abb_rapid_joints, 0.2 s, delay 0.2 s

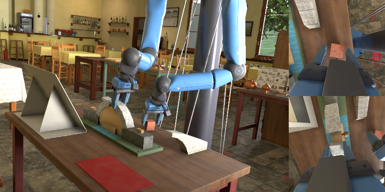R joints -37 12 87 -14 -109 123, 426 -21 941, 0 -29 -96, -100 0 0, 39. L joints -36 -18 98 27 -74 -79, 235 -16 842, -15 -43 -89, -94 33 0, 64. Torso joints 824. Base. Camera 1118 947 1227, -64 -74 -20, -77 64 8
T_ROB_R: MoveAbsJ [-37.0,12.2,86.9,-14.5,-109.0,123.2], vmax, fine, tool0;
T_ROB_R: g_MoveTo 39.2;
T_ROB_L: MoveAbsJ [-36.0,-17.8,98.2,26.8,-73.7,-79.4], vmax, fine, tool0;
T_ROB_L: g_MoveTo 64.2;
Set_torso [823.8];
Set_base [0.0,0.0,0.0];

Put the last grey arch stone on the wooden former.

T_ROB_R: MoveAbsJ [-37.0,12.3,86.7,-14.4,-109.0,123.7], vmax, fine, tool0;
T_ROB_R: g_MoveTo 64.2;
T_ROB_L: MoveAbsJ [-36.2,-17.7,97.8,26.9,-73.3,-79.4], vmax, fine, tool0;
T_ROB_L: g_MoveTo 28.2;
Set_base [-0.2,0.1,0.0];
